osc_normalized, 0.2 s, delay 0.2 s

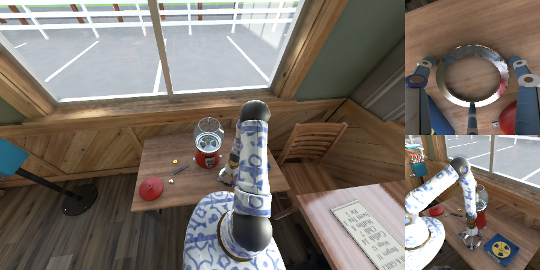R 389 -87 14, 0 0 -100, 71 70 0, 142, tips 0 -82 147, 71 41 146, -71 41 147. Base. Head -7 49. Camera 18 141 883, 66 -8 -75, -12 -99 0

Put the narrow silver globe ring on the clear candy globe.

[0.000, 0.000, 0.000, 0.000, 0.000, 0.000, -0.63, 0.000, -0.005, 0.003, -0.013, -0.006, 0.001, 0.012, -0.006, 0.001, 0.000, 0.000, 0.000, 0.000, 0.000]
